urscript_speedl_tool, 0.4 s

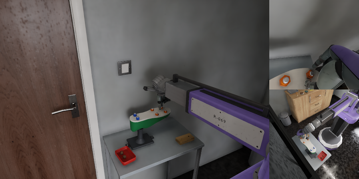R 157 545 963, 0 100 -2, 39 1 92, 15, tips 15 24 122, 15 71 123, 7 36 87, -9 32 79, -18 32 70. Base. Camera 755, -1 41 91, 100 2 0

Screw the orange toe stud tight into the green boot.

speedl(in_tool([0.001, 0.000, -0.002, -0.01, -0.02, -2.05]), a=5)
rq_move(216)
set_thumb([0.000, 0.000, 0.000])
set_index([0.000, 0.000, 0.000])
set_middle([0.000, 0.000, 0.000])
set_ring([0.000, 0.000, 0.000])
set_little([0.000, 0.000, 0.000])
set_base([0.000, 0.000, 0.000])
